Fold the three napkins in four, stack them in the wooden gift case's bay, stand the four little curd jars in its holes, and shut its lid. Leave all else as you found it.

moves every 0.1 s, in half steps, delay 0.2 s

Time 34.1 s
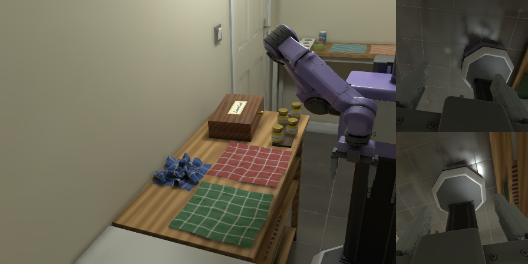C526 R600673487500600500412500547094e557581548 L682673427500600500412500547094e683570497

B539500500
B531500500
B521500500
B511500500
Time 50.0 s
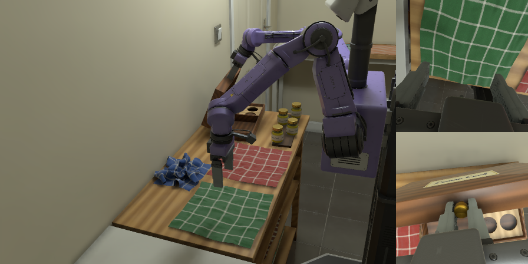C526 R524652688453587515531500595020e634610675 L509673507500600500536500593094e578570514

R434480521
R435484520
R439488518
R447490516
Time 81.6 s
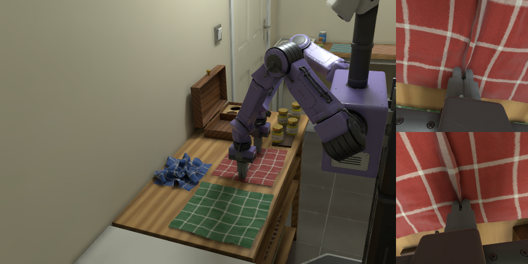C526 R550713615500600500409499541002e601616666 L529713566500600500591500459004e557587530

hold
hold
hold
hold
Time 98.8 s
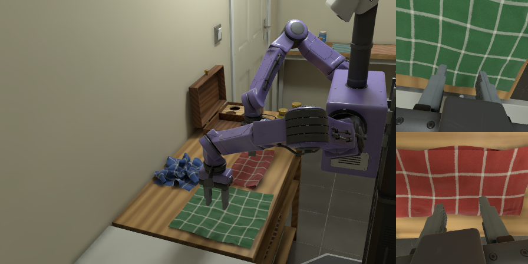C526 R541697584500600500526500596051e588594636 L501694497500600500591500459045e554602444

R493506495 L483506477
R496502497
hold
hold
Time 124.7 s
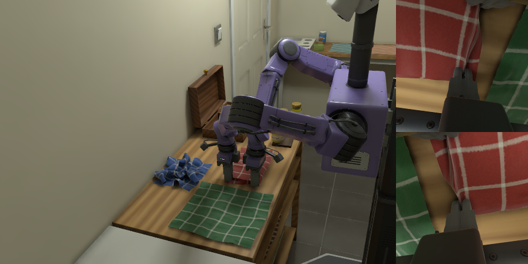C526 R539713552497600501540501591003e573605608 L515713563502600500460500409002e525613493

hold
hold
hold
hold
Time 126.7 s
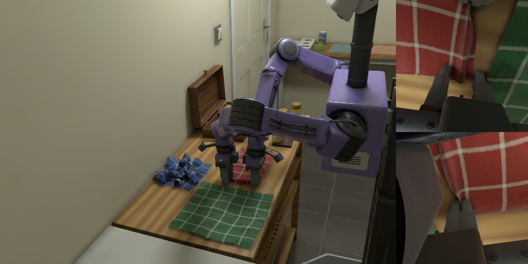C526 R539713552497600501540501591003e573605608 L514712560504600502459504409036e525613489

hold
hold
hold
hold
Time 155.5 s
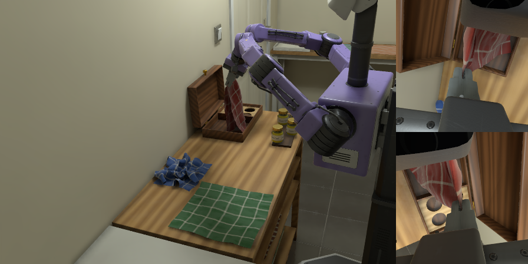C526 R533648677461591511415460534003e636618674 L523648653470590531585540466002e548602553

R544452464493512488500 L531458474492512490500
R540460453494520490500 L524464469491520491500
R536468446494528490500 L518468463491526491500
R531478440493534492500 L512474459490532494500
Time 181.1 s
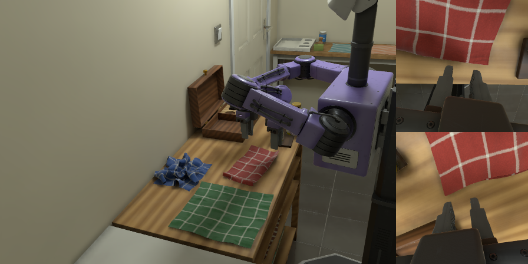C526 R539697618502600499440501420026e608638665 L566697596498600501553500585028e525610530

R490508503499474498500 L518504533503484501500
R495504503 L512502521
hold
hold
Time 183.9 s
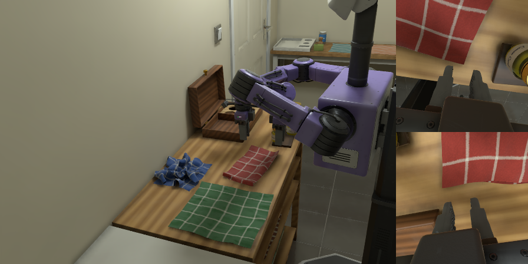C526 R537698620504600499459501409026e606640664 L571698605497600502541500591028e530610539

hold
hold
R507506501499504503503e507512505 L497506499498504501500
R514514501499510503504 L493514499497510499503
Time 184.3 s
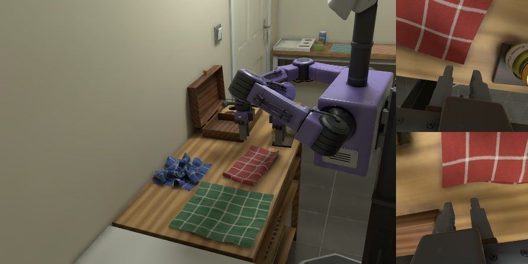C526 R537698620504600499459501409026e606640664 L571698605497600502541500591028e530610539

R523522504497516504500 L488522500497516499500
R528530505497520504500 L487528501497520499500
R532532505497522504500 L485532502497522499500e489534504
R532534505497524504500 L485536502496522500500
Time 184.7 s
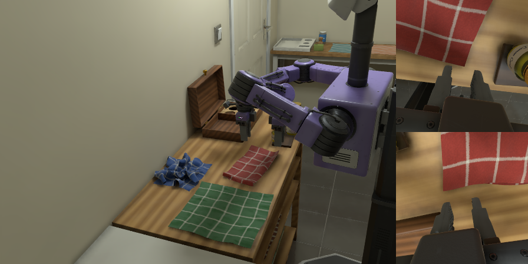C526 R539701620502600498454499411030e609642666 L570700604497600501546501589031e529612540

R529538502499520503500 L487538501497520499500
R523540501499516503500 L488540500497516499500
R516540500 L489538501
R511534499 L494534501
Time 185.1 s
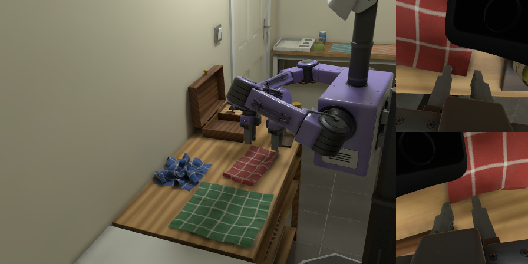C526 R544706621500600497444497417030e614645668 L568706605497600499556502583031e528617541

R506524499 L497524502500502500500
Re502514499
R502504499
hold
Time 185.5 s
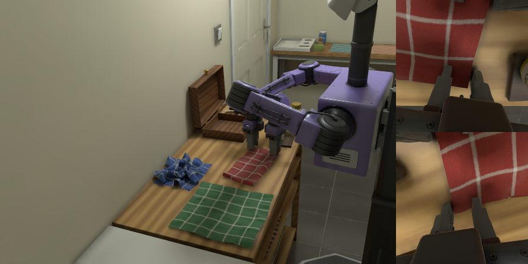C526 R545711620499600497442497419030e615647669 L567711605498600499558503581031e528620542

hold
hold
hold
R500502500 L500500500
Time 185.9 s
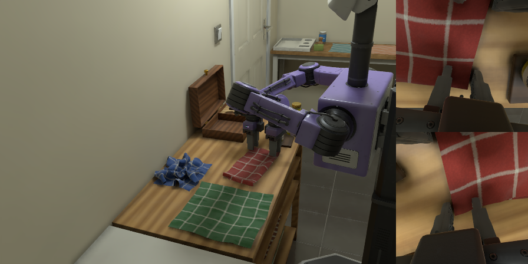C526 R545711620499600497442497419030e615647669 L567712605497600499558502581031e528620542

R500506500 L500504500
R500508500 L500508500
R500510500 L500510500
R499510498 L500510500
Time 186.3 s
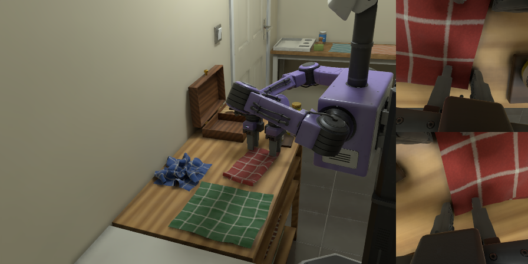C526 R545712620499600497442497419030e615648669 L567712605497600499558502581031e528620542

R499512498 L500510500
R499512498 L499512498
L499512498
hold
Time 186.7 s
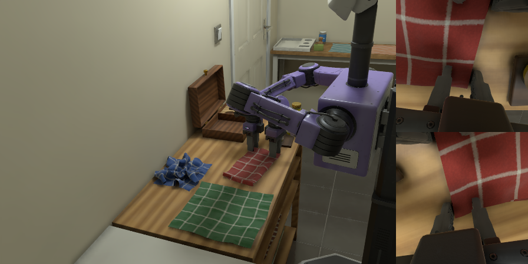C526 R545713620499600497442497419031e615648669 L567713605497600499558503581031e528621542

R500510500 L499510498
hold
hold
hold
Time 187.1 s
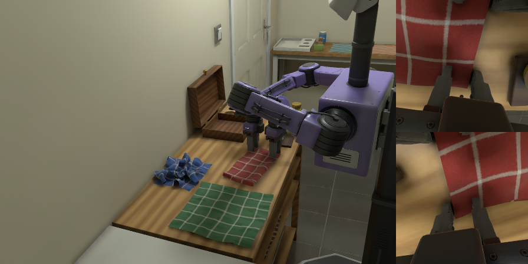C526 R545713620499600497442497419031e615648668 L567713605497600499558503581031e528621542

L500508500
hold
hold
hold
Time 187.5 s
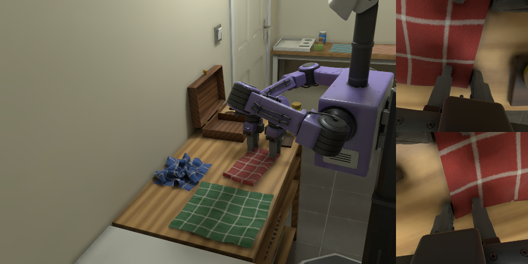C526 R545713620499600497442497419031e615648669 L567713605497600499558503581031e528621542

hold
hold
hold
hold
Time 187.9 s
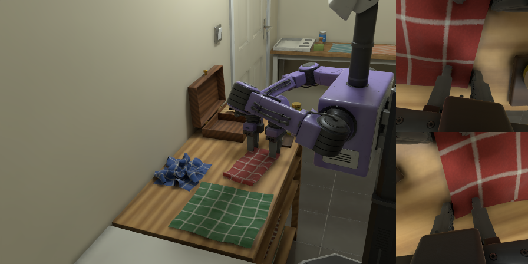C526 R545713620499600497442497419031e615648669 L567713605497600499558503581031e528621542

hold
hold
hold
hold
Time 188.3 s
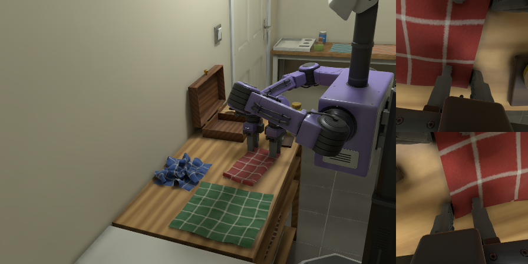C526 R545713620499600497442497419031e615648669 L567713605497600499558503581031e528621542

hold
hold
hold
hold
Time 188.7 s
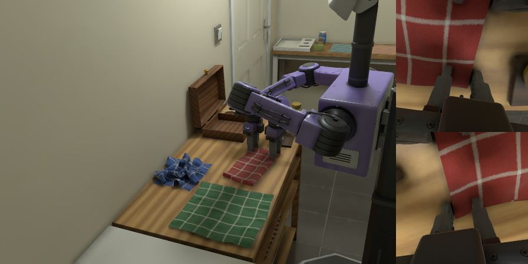C526 R545713620499600497442497419031e615648669 L567713605497600499558503581031e528621542

hold
hold
hold
hold
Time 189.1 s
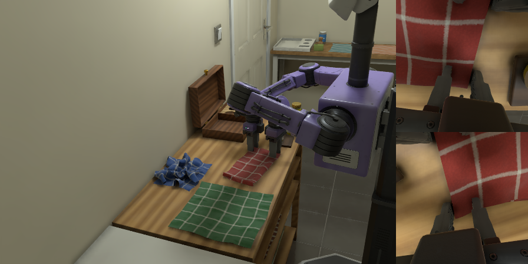C526 R545713620499600497442497419031e615648669 L567713605497600499558503581031e528621542

hold
hold
hold
hold
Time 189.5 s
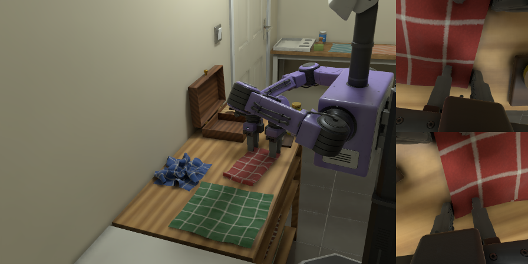C526 R545713620499600497442497419031e615648669 L567713605497600499558503581031e528621542

R500508500 L499508498498500501500
L499510498497500502500
L499508498
hold
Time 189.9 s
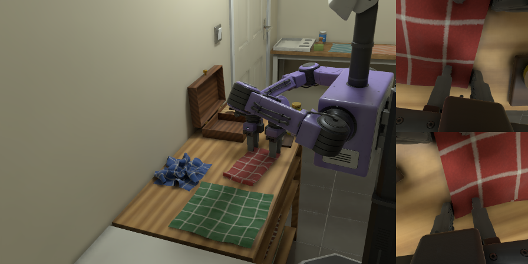C526 R545713620499600497442497419031e615648669 L567713605497600498558503581031e528621543

hold
R500510500
hold
L499510498
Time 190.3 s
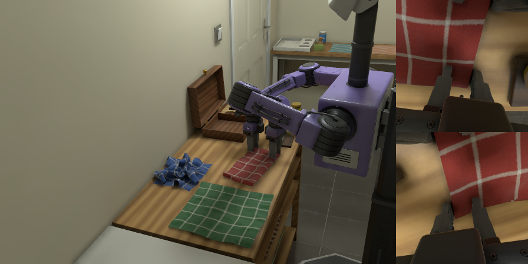C526 R545713620499600497442497419031e615648669 L567713605497600498558504581031e529620543

hold
hold
hold
hold
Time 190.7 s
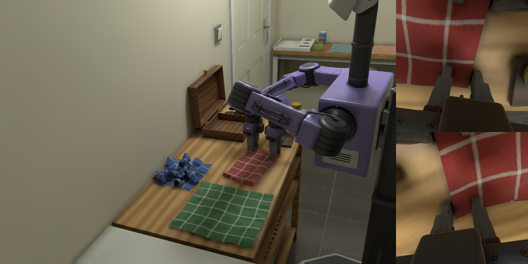C526 R545713620499600497442497419031e615648669 L567713605497600498558504581031e529620543

hold
hold
hold
hold
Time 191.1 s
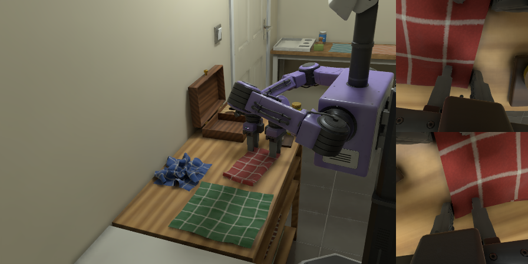C526 R545713620499600497442497419031e615648669 L567713605497600498558504581031e529620543

hold
hold
R500508500
hold
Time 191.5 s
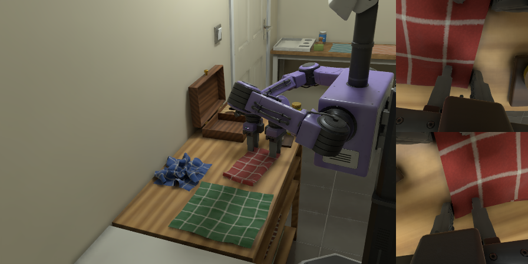C526 R545713620499600497442497419031e615648669 L567713605497600498558504581031e529620543

R499510498500502500497 L499508498498500501497
L498508497
R498508497500500500496 L497508495498500501496
hold
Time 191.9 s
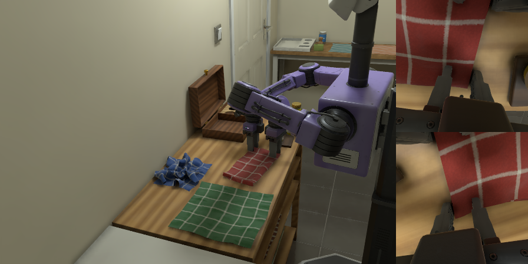C526 R545713620499600497442497419028e615648668 L567713605497600498558504581029e529620543

R498508497498500501497 L494510494498500501493
R497510495 L493510492
R497510495497500499496 L494508494498502501497
hold
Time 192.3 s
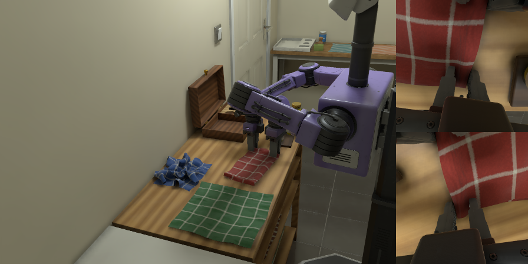C526 R545713620498600497442497419022e615648668 L566713605496600497558504581021e529620543

R496508497499500498497 L497510495498500501496
R495508496 L496510493
R495508496498500501496 L496508493498500501495
L496508493497500502500
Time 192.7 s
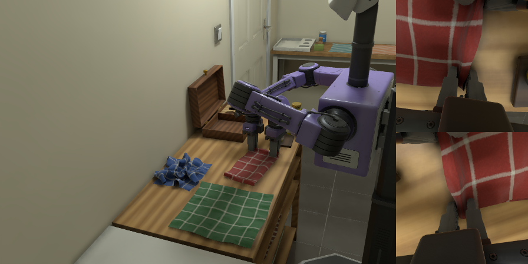C526 R545713619498600496441496419016e614648668 L566713604496600497558505581016e529620542

R498510497498500501497 L495510496497500502496
R497508495498500501500 L494510494
R496510497498500501497 L494508494497500502496
R495508496
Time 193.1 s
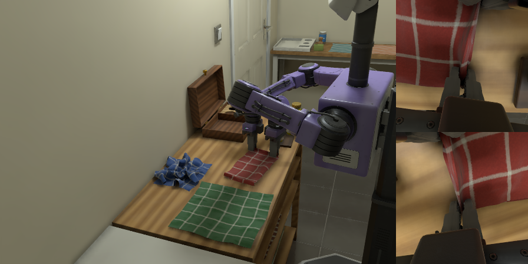C526 R544713619498600496442495419008e614648668 L566713604495600496558506581011e529619543

R495510496497500502500 L493510492497500502500
L493510492497500502500
R495508496 L492508490
R495508496500500500490
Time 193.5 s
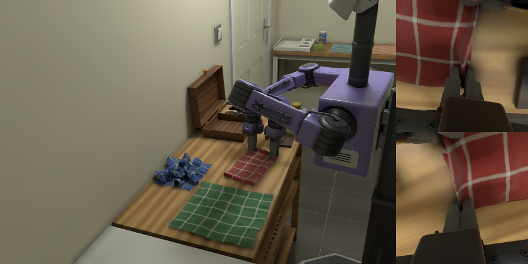C526 R544713618497600494442493419005e614649668 L565713603495600495558507581011e529619543

R494508494500500500500 L492510490
L492510490
hold
hold
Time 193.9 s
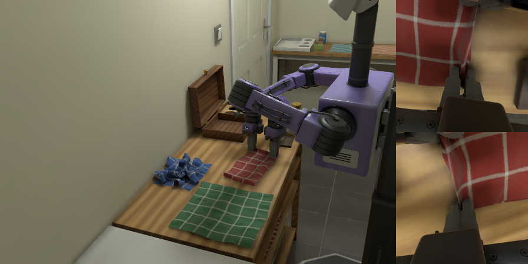C526 R544713618496600494442493419004e614649668 L565713603495600495558507581010e529619543

hold
hold
hold
hold
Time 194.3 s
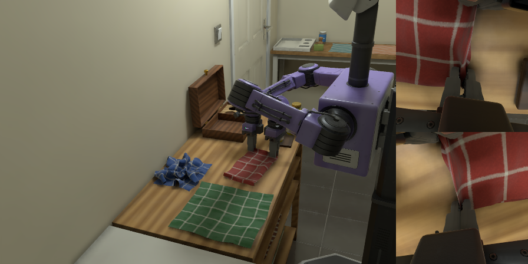C526 R544713617496600493442492419004e614649668 L565713603495600495558507581010e529619542

hold
hold
hold
hold
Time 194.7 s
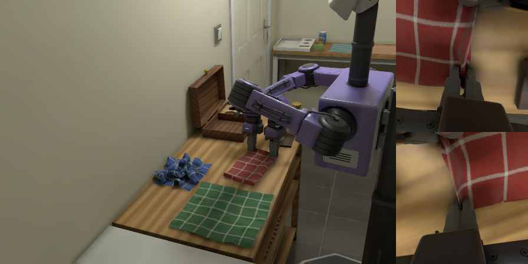C526 R544713617496600493442492419004e614649668 L565713603495600495558507581010e529619542

hold
hold
hold
hold
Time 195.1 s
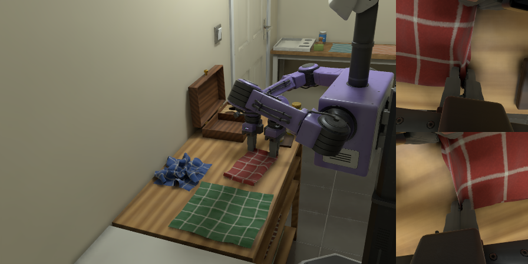C526 R544713617496600493442492419004e614649668 L565713603495600495558507581010e529619542

hold
hold
hold
hold
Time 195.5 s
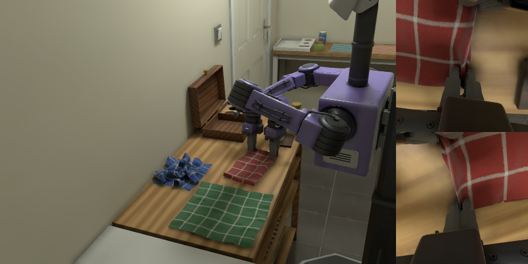C526 R544713617496600493442492419004e614649668 L565713603495600495558507581010e529619542

hold
hold
hold
hold
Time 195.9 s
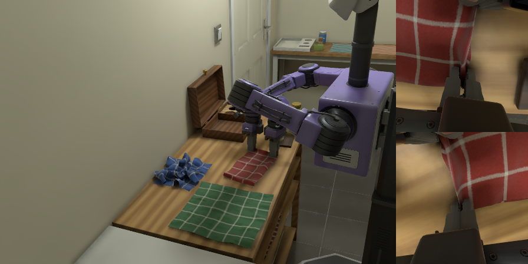C526 R544713617496600493442492419004e614649668 L565713603495600495558507581010e529619542

hold
hold
hold
hold
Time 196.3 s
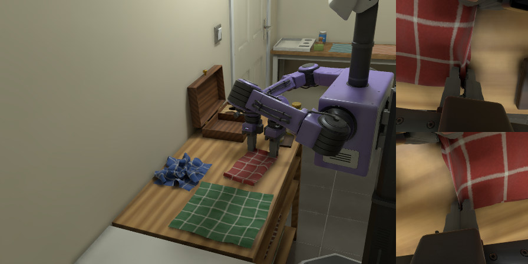C526 R544713617496600493442492419004e614649668 L565713603495600495558507581010e529619542

hold
hold
hold
hold
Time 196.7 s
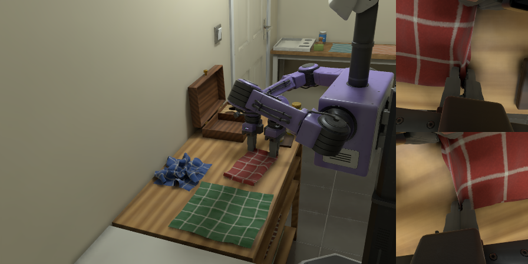C526 R544713617496600493442492419004e614649668 L565713603495600495558507581010e529619542

hold
hold
hold
L497502499500500500500
